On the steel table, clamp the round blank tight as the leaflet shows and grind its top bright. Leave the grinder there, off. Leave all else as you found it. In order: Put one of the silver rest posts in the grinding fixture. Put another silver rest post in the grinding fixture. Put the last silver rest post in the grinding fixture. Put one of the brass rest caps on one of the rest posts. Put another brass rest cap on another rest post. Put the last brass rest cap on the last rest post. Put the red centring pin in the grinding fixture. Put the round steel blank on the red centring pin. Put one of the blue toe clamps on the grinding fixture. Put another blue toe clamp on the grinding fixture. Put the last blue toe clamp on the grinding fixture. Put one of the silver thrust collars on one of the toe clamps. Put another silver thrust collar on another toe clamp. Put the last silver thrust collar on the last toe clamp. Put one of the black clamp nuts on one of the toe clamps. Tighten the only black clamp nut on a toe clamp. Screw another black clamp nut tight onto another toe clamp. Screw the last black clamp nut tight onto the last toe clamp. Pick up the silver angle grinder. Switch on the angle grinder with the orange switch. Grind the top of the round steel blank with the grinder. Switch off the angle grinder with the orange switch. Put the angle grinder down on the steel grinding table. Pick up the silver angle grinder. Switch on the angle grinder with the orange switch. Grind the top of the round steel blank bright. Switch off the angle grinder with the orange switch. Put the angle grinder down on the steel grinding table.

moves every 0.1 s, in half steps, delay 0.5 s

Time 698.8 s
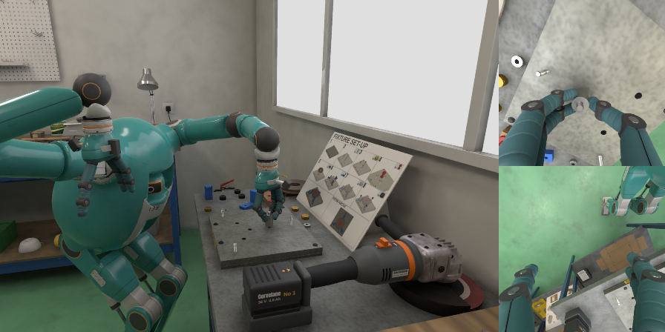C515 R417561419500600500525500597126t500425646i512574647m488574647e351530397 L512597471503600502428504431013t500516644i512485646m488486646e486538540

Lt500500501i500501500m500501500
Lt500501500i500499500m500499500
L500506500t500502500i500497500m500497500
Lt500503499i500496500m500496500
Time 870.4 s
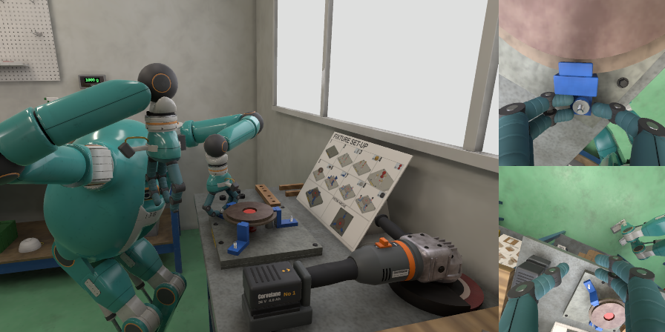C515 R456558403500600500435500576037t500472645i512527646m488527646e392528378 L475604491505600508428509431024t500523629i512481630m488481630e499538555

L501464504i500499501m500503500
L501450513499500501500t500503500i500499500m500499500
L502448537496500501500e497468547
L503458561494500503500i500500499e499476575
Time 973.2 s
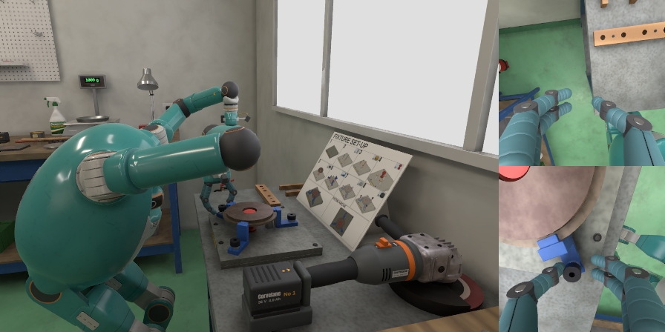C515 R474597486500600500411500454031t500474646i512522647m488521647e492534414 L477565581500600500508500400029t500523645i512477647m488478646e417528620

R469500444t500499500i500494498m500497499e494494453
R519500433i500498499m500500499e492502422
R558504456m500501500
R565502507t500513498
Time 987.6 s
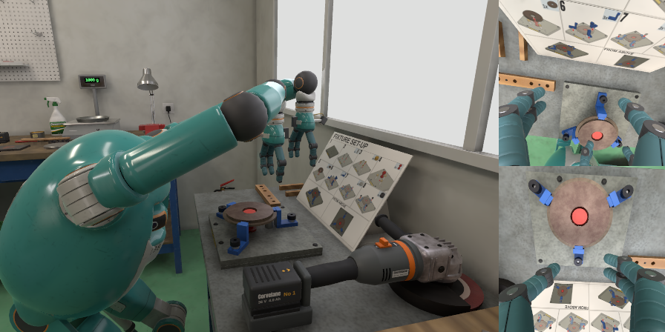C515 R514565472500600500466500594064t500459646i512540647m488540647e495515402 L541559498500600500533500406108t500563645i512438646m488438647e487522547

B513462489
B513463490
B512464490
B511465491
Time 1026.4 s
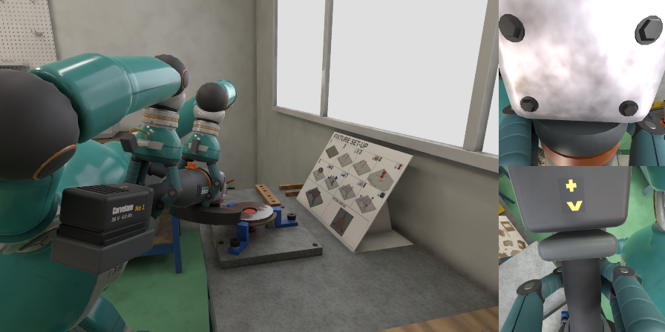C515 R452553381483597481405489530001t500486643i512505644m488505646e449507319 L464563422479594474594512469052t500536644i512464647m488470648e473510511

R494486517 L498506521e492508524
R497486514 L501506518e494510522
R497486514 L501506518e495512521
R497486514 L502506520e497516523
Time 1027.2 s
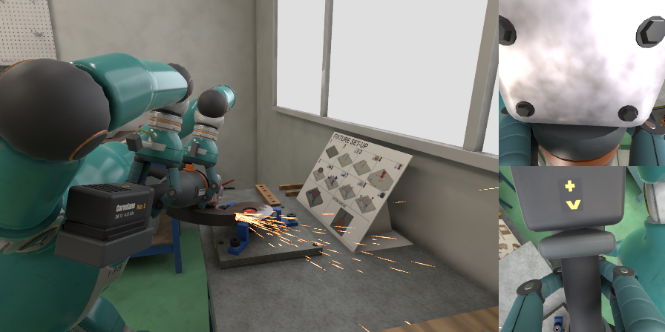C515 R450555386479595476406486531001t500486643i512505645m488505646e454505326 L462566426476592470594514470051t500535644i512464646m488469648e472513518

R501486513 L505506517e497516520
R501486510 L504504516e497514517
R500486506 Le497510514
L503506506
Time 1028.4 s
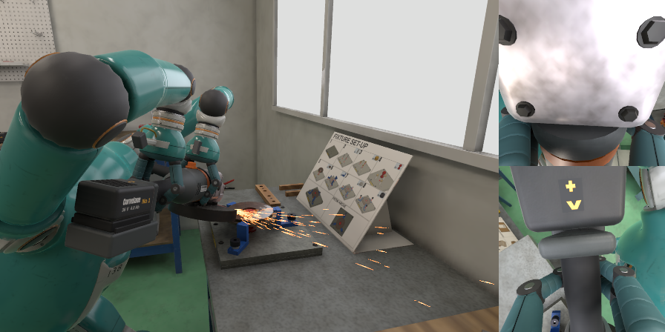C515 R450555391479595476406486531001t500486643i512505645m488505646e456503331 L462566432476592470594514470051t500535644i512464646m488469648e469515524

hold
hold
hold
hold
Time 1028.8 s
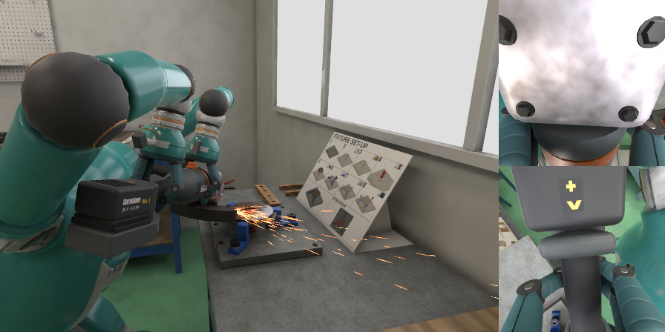C515 R450555391478595476406486531001t500486643i512505645m488505646e457503331 L462566432476592470594514470051t500535644i512464646m488469648e469515524

R501490507 L505508511
R504494516 L508512520
R502492517 L507512521
R502488514 L507510516
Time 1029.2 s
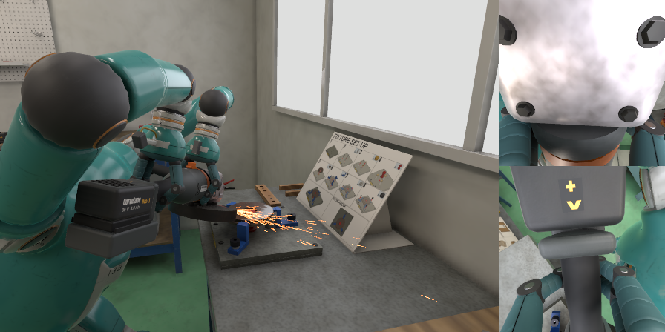C515 R450555391478595476406486531001t500486643i512505645m488505646e457503331 L462566432476592470594514470051t500535644i512464646m488469648e469515524

R500482508 L524508508
R503486509 L521504510
R501486510 L521504510
R503486511 L524506511
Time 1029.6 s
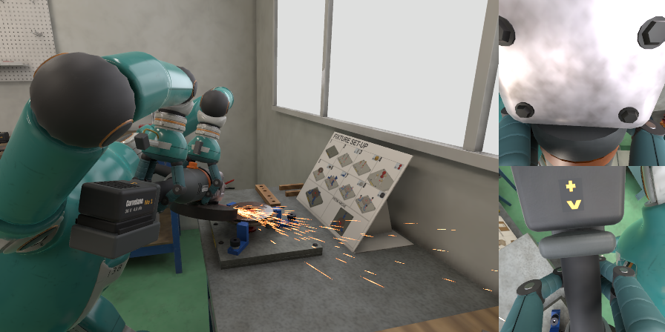C515 R451556394479595476406486531002t500485643i512505645m488504645e458503333 L462566434475592470594515470050t500532644i512462646m488468648e469515525

R503486509 L525506509
R503486509 L527506508
R503486509 L527506508
R504486507 L528506506e497510511
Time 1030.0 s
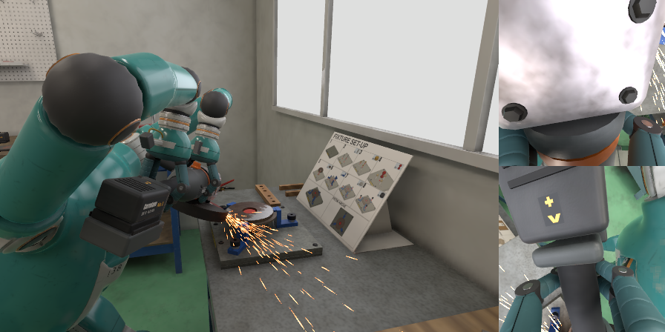C515 R452556396477595476406485531003t500483644i512503644m488502645e459503335 L461567437475592470594515469050t500531644i512459645m488468647e467516528

R504486507 L528506506e497508508
R504486507 L531506506e497510511
R507486510 L532506508e498512510
R508488512 L534508512e498514510
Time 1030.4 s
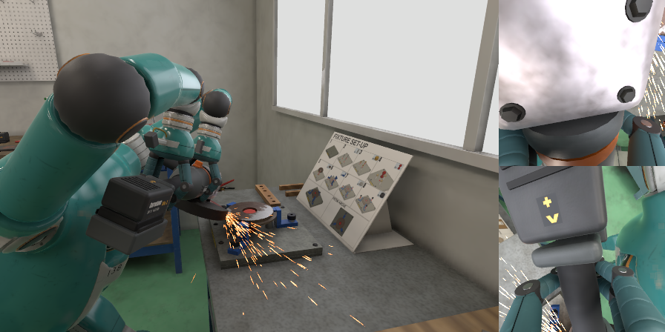C515 R453556398477594476406485531003t500482644i512503644m488502645e461503337 L462567439475592470594516470050t500530644i512458645m488467647e466517530

R510490513 L535510514e497514514
R511492514 L535510514e497512511
R512492516 L536512515e497514514
R512494516 L538512517e497516514
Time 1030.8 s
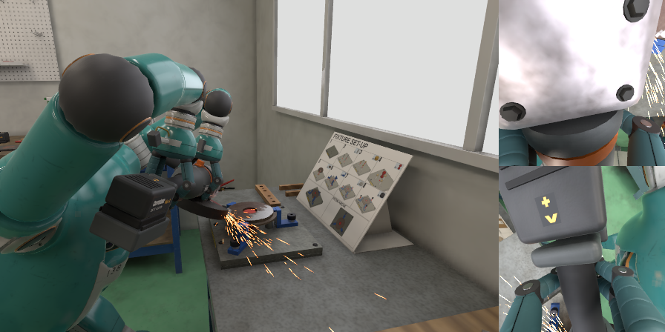C515 R454556399477594476406484531003t500482644i512502643m488502645e461503339 L463566441474592470594517470051t500530644i512457645m488466647e466517531

R514494517 L538514517e495514515
R514494517 L538514517e494512514
R515496519 L539516518e494514517
R515496519i500494497 L539516518e494516517
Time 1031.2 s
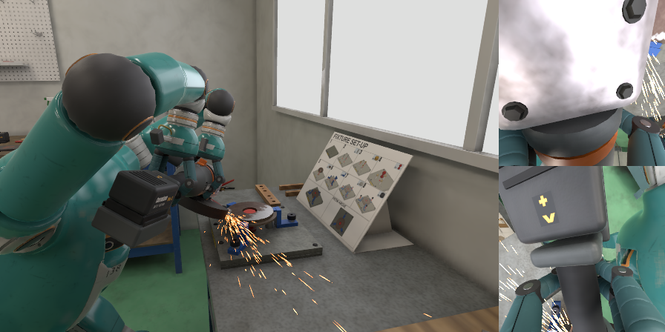C515 R455555400477594476406485531001t500484644i512501643m488502644e462503340 L464566442474592471594517469051t500529644i512457645m488466647e465518532

R515496519 L539518518e494516517
R515498519 L541518517e494516517
R515498519 L543518517e494518520
R517498517 L543518517e492518521
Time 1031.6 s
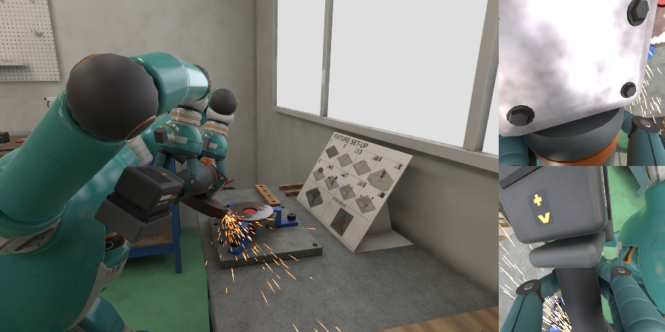C515 R457555402478595477406485531000t500486643i512498641m488500644e463503342 L466565443473592472593517469050t500529644i512457645m488467646e465518532

R517496517i500497499m500489495 L539520515e492518521
R514492515i500496498 L535520511e495516515
R514494515t500517492i500495498m500488495 L536522512e498518513
R517496515m500488494 L539522512e498518513
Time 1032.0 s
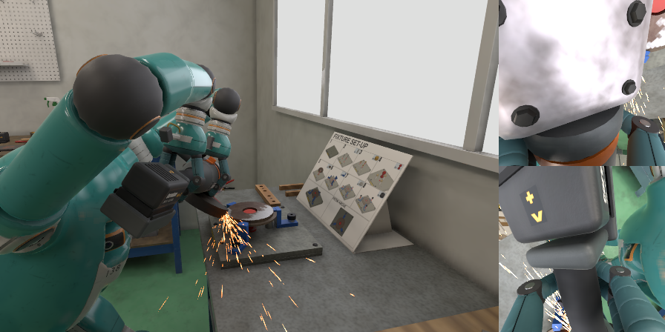C515 R459555403478595477406485531000t500487642i512497641m488498643e464503343 L468565445473592473593518469049t500529644i512457644m488467646e465518533

R519496515 L541524514e498516513
R519498515t500518491i500494497m500487493 L541526514e498516513
R519498515 L542526515e500518511
R519498515 L543528514e498516513
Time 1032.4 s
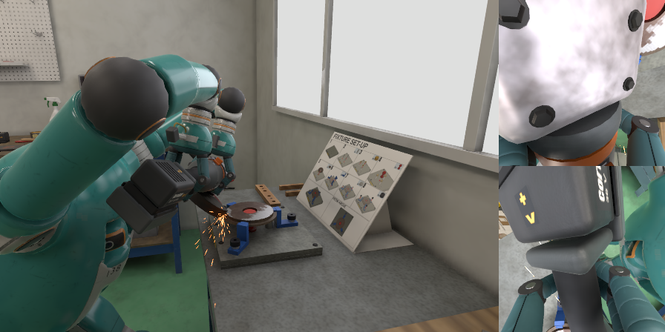C515 R461555404477595477406485531000t500488642i512496641m488497643e464503344 L471565446473592471594518469050t500528644i512457644m488466647e465519533

R522496515497500497500 L546528514e497514514
R524498513 L548528513e500516511
R516498502t500518491 L541530502e506516503
R505498490m500489494 L531532492e507512499
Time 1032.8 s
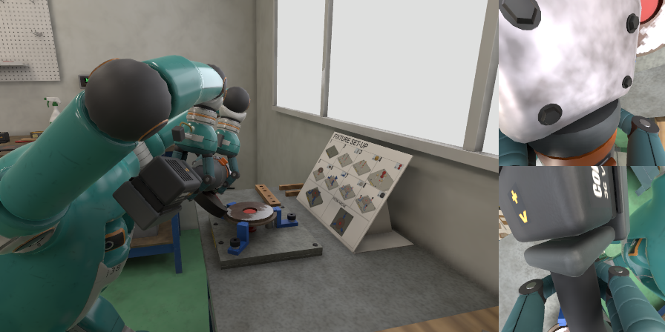C515 R464555405477595477406485532000t500489642i512496641m488496643e465504345 L473564446472592471594519470051t500528644i512456644m488465647e465519533

R492496491 L517530492e503514506
R482490495 L507528496e497512511
R480486497 L502526496e494510514
R480486497 L502524496e494510514
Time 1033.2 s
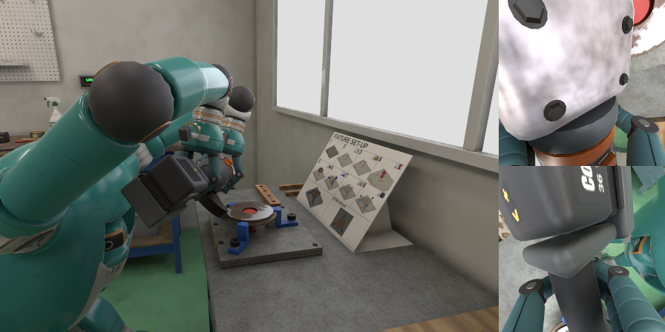C515 R467555405478595477406486532000t500489642i512495641m488495642e466504346 L476564446472592471594520471053t500528644i512453643m488463647e466519532

R480486497 L502518493e495510513
R482486495 L500516494e497506508
R485486495 L500512494e500506506
R485488495 L500510494e500504503
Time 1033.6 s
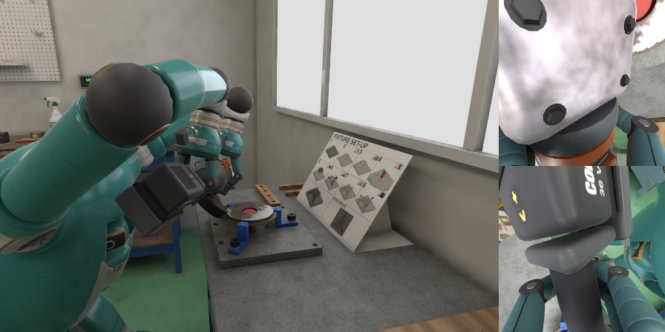C515 R465556402477594476406485531000t500488643i512495641m488495643e465505343 L475565444473592472594518470052t500528644i512454643m488463647e467519530

L503510497i500517501e501506501
R494488500 Le500504503
hold
hold
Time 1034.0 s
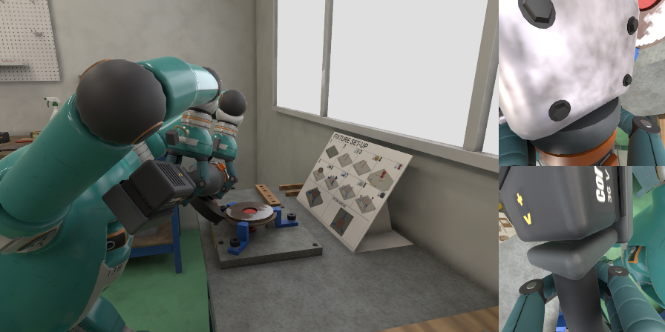C515 R461556401478594476406486531000t500488643i512495641m488496643e464504342 L472566442474592470593516468052t500530644i512457644m488465647e467519531

hold
hold
hold
hold
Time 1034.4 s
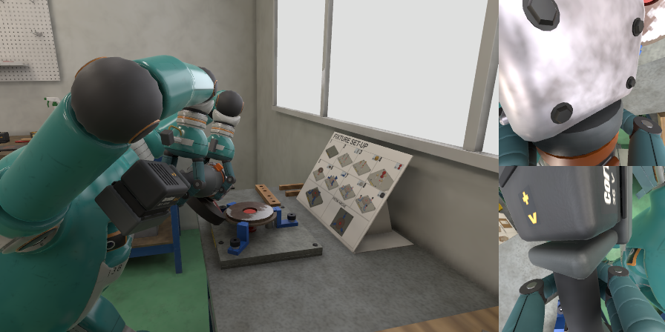C515 R460556400478594475406486531000t500489643i512495641m488496643e463503341 L470567441476592469594514468051t500531644i512459644m488467647e466519531

hold
hold
hold
hold
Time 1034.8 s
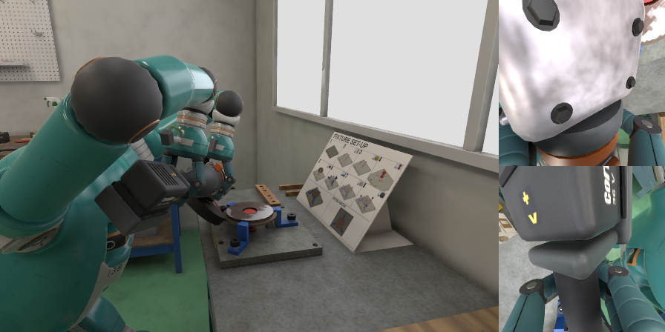C515 R460556400478594475406486531000t500489643i512495641m488496643e463503340 L470567441476592469594514467051t500531644i512459644m488467647e466519531

hold
hold
hold
hold
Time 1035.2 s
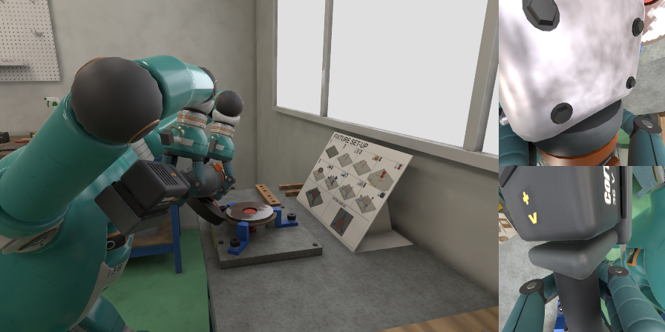C515 R460556400478594475406486531000t500489643i512495641m488496643e463503340 L470567441476592469594514468051t500531644i512459644m488467647e466519531

hold
hold
hold
R499488501 L508506500
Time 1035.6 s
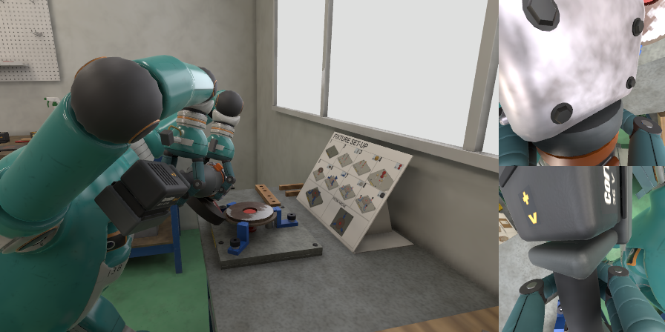C515 R460556400478594475406486531000t500489643i512495641m488496643e463503340 L470567441476592469594514468051t500531644i512459644m488467647e466519531

R494488497 L504506496
R490488493 L500506492
R488488490 L496506490
R486490491 L493504487i500511500m500530492
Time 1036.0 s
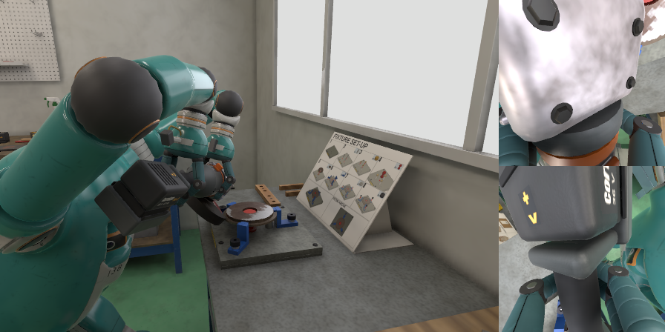C515 R460556400478594475406486531000t500489643i512495641m488496643e463503340 L470567441476592469594514468051t500531644i512459644m488467647e466519531

R488490490 L492500488
R488490490501502499500 L490492490i500511499m500529491
R488490487 L490490490
R489490486e486496483 L493490487
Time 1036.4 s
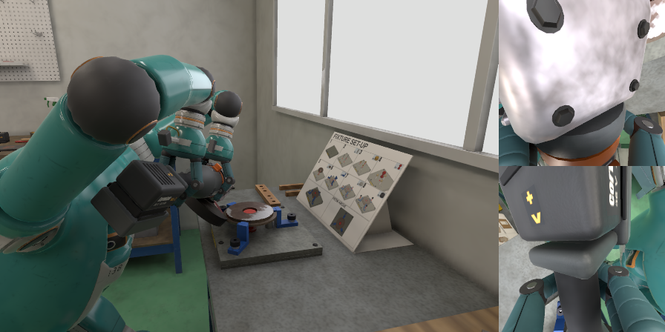C515 R458556398478594475406486531000t500489643i512495641m488496643e462503339 L470567440476592469594513467049t500533644i512463645m488470647e467518530

R492490486e486496483 L495490486
R492490486e488498481 L495490486
R492490486e488498481 L495490486
R493490484e488500481 L496490484
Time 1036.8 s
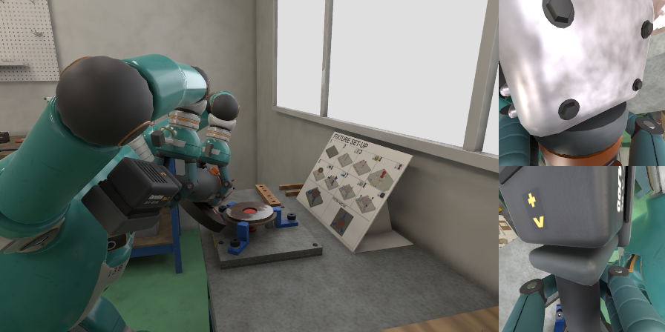C515 R456556396478594476406486531000t500489643i512496641m488496643e461503337 L468569437476592468593513467050t500534644i512464645m488471647e468519529

R496492482e488502481 L498490483
R498492480e488502478 L500490483
R501490480e488504478 L503490480
R502490482e488504481 L505490482
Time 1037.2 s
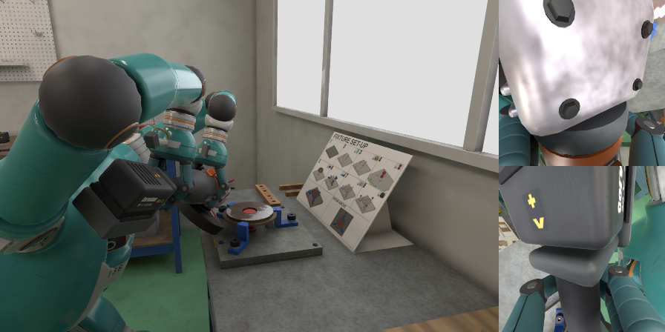C515 R455555393478594476406486532000t500489643i512496641m488496643e459503333 L467569434476592468593513467049t500534644i512464645m488471647e469518527

R509490492t500518491i500493497m500487493e495502491 L510490493
R514490506e503498503 L517488506
R514490517m500486493e508494514 L518490519
R511490523i500493496e509494519 L514490523
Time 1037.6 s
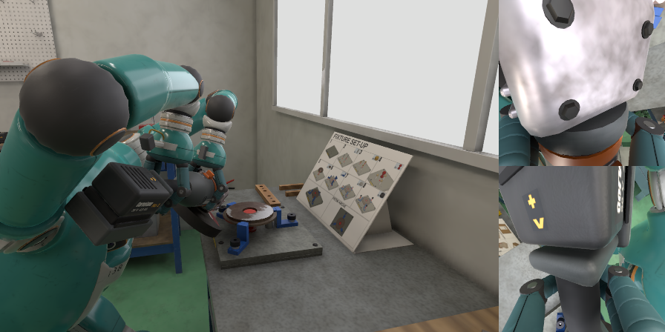C515 R454556388478594476406486532000t500489643i512496641m488496643e456505329 L466569429476592468593513467049t500534644i512464645m488472647e472517522

R505490520t500519491e507494516 L508488520
R500492514e504494510 L502488514
R497490511e501494507 L500488511
R498490510e501494507 L500490511
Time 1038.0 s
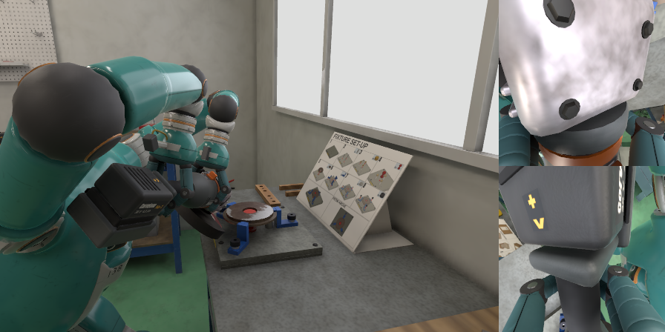C515 R457556388478594476406486532000t500489643i512496642m488497644e456505328 L469569429476592468593513467049t500534644i512464645m488472647e472517521

R500490511t500519490i500492496m500485492e501494507 L501488513
R500490511e501494507 L503488511
R500492511e500496506 L503490511
R501490510e500496506 L504488510
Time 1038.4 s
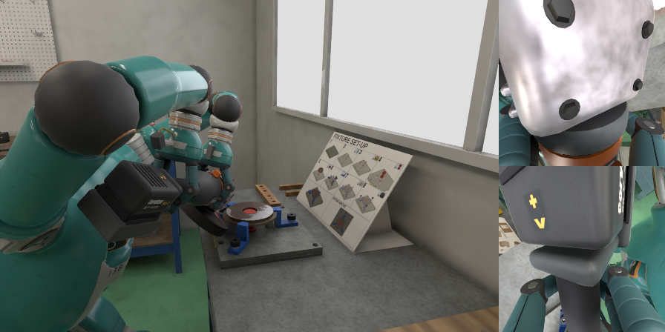C515 R458555391478594476406486532000t500489643i512496641m488497644e458505332 L470569432476592468593513466049t500534644i512464645m488472647e471518524

R501490510e500494506 L504488510
R503490509e500494506 L504488510
R503492509e500496506 L504488510
R503490509e501498504 L504488510
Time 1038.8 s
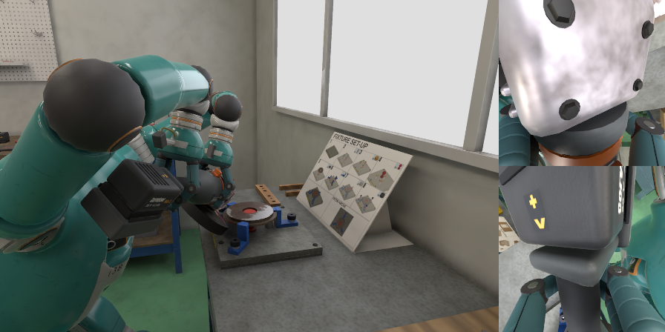C515 R458556393478594476406486532000t500490643i512496642m488497644e460504334 L470569435476592468593513466049t500534644i512464645m488472647e470519526

R503490509e501496504 L505488509
R503490509e500496503 L504488507
R504490507e500496503 L505488509
R504490507e500496503 L507488507
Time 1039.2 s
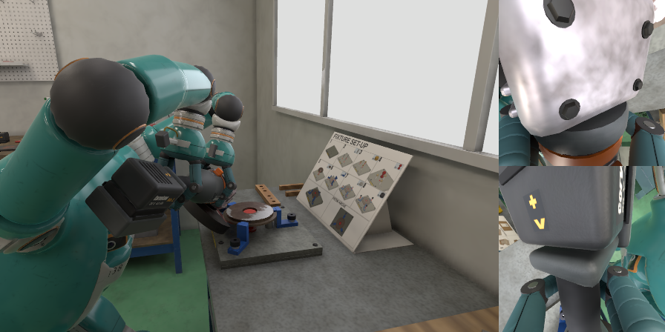C515 R459556395478594476406486532000t500490643i512496642m488497644e460504335 L471569436476592468593513466049t500534644i512464645m488472647e469519527

R504490507e500496503 L507488507
R504492507e500498503 L507488507
R506490506e500498503 L510488507
R507492507e500498503 L511488509
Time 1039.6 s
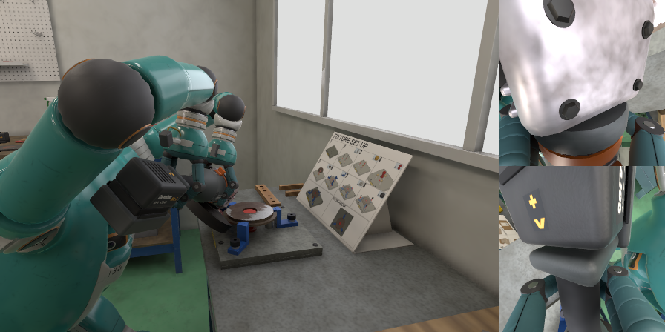C515 R460556396477594476406486532000t500490643i512496642m488497644e461504337 L472569437476592468593513466049t500534644i512464645m488472647e469519528

R508492506e501498504 L513486507
R508494506e501498504 L514486509
R510494505e500498503 L517484509
R510492505m500484491e500498500 L517480509
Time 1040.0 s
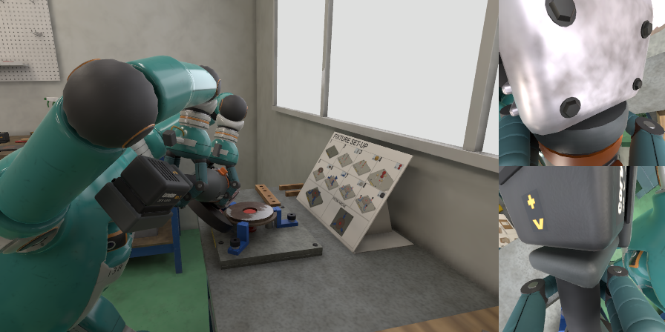C515 R462555397478594476406486532000t500490643i512495642m488497644e462504338 L473569438475592468593513467050t500534644i512464645m488472647e469520529

R506482503504500493500e492494491 L517460509507498496500
R500474500512500489500e481492477 L515442507512498489500
R497478497t500519490m500486492e484494480 L511444506509498489500
Re493496493 L511456503
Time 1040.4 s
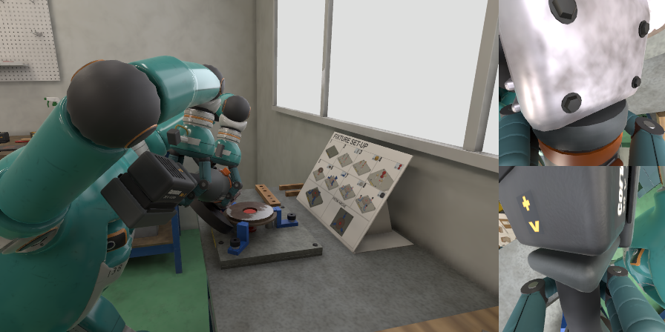C515 R464555398478595476406486532000t500490643i512495642m488497644e462504339 L475569439474591468593515467050t500535644i512463645m488472647e469520529

hold
hold
hold
hold
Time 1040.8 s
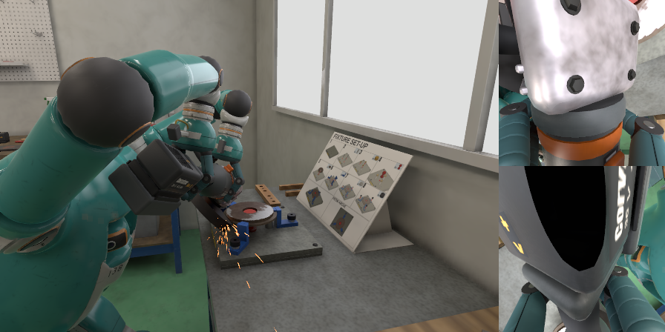C515 R465552398482597482406488531000t500490643i512495642m488494643e460504336 L475565440476594474594515469053t500535645i512460646m488470647e469517526

hold
hold
Ri500491495
hold
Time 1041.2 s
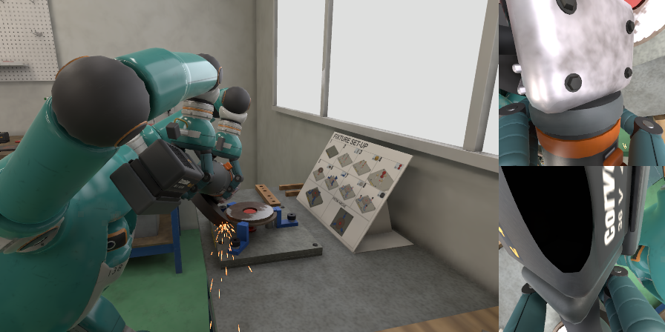C515 R465552398482597482406488531000t500491643i512495642m488494643e460503336 L475565440476594474594516469053t500534645i512459646m488469647e469517526

hold
hold
hold
hold
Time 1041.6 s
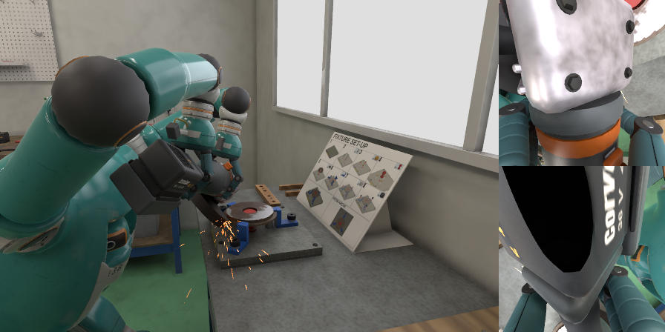C515 R465552398482597482406488531000t500491643i512495642m488494643e460503336 L475565440476594474594516469053t500534645i512459646m488469647e469517526

hold
hold
hold
hold
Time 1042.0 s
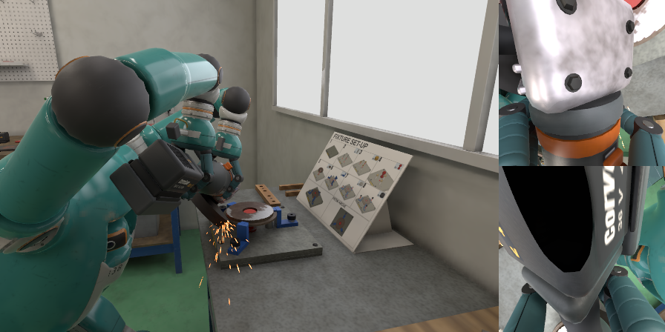C515 R465552398482597482406488531000t500491643i512495642m488494643e460503336 L475565440476594474594516469053t500534645i512459646m488469647e469517526

hold
hold
hold
hold
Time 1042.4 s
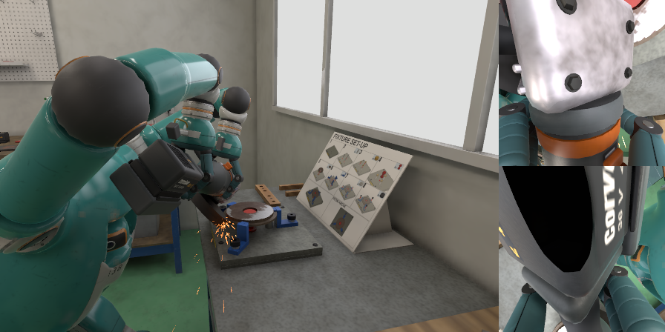C515 R465552398481597482406488531000t500491643i512495642m488494643e460503336 L475565440476594474594516469053t500534645i512459646m488469647e469517526

hold
hold
hold
hold
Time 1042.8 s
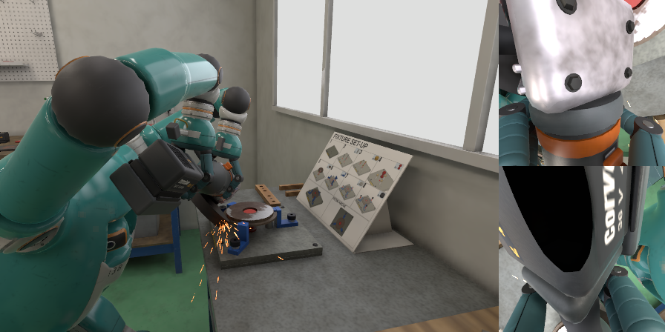C515 R465552398481597482406488531000t500491643i512495642m488494643e460503336 L475565440476594474594516469053t500534645i512459646m488469647e469517526

hold
hold
hold
hold
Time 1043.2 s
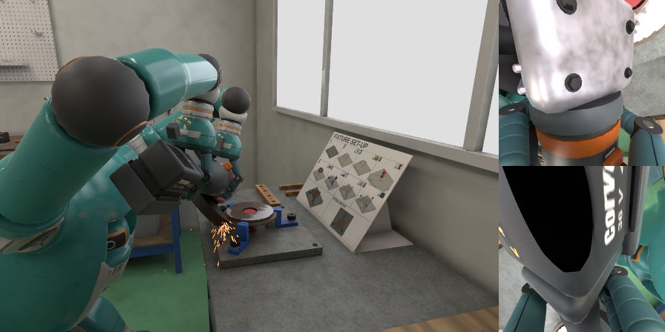C515 R465552398481597482406488531000t500491643i512495642m488494643e460503336 L475565440476594474594516469053t500534645i512459646m488469647e469517526

hold
hold
hold
hold
